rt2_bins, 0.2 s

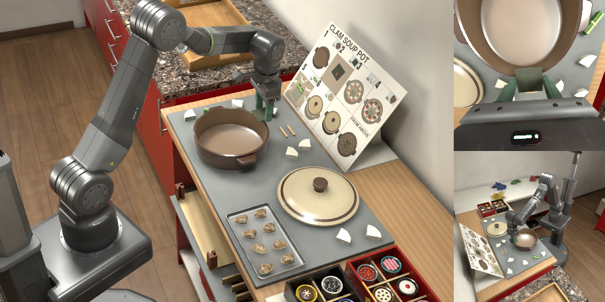R 655 -58 123, 1 0 -100, 37 93 0, 56. Base. Camera -377 -945 1179, 52 53 -67, 72 -69 2

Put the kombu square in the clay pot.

0 91 139 113 128 128 128 130 128 128 128
